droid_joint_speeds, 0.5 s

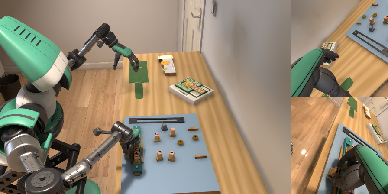R joints 117 62 -104 122 111 -50 -30, 437 -95 60, 0 1 -100, 15 99 1, 16, tips 15 25 125, 15 69 126, 6 43 74, -10 40 66, -21 39 60. L joints 41 74 13 126 86 -97 22, 435 316 231, 1 0 -100, -97 25 0, 96, tips 15 12 123, 21 -106 124, 4 -106 125, -13 -107 122, -28 -104 102. Torso joints 151. Base. Camera 511 -934 899, 2 83 -56, 100 -4 -3

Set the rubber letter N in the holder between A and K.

[-0.01, 0.00, 0.00, 0.00, 0.00, 0.00, 0.00, 0.94, 0.000, 0.012, 0.000, 0.002, -0.013, 0.000, 0.000, 0.000, 0.000, 0.000, 0.000, 0.000, 0.000, 0.000, 0.000, 0.00, 0.00, 0.00, 0.00, 0.00, 0.00, 0.00, 0.00, 0.000, 0.000, 0.000, 0.000, 0.000, 0.000, 0.000, 0.000, 0.000, 0.000, 0.000, 0.000, 0.000, 0.000, 0.000, 0.000, 0.000, 0.000, 0.000]
